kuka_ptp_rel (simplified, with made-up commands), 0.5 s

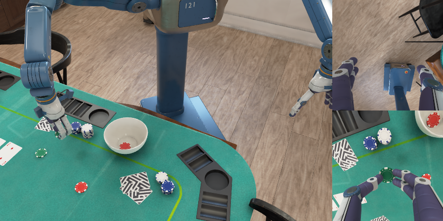R joints 155 68 80 118 69 139, 457 -596 107, -2 3 -100, 86 50 -1, 20, tips 0 -19 145, 12 19 146, -12 18 146. L joints 126 0 67 0 -59 90, 659 225 139, 0 0 -100, 0 -100 0, 126, tips 0 75 145, 12 -74 147, -12 -74 147. Torso joints 671. Camera 1214 -497 867, -67 24 -70, 33 94 1

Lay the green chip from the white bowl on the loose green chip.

R: PTP_REL {A1 -18.05, A2 -1.47, A3 -16.29, A4 14.60, A5 -7.92, A6 -17.98}
R: GRIP(5.4)
L: PTP_REL {A1 0.06, A2 -0.01, A3 0.09, A4 0.00, A5 0.04, A6 0.00}
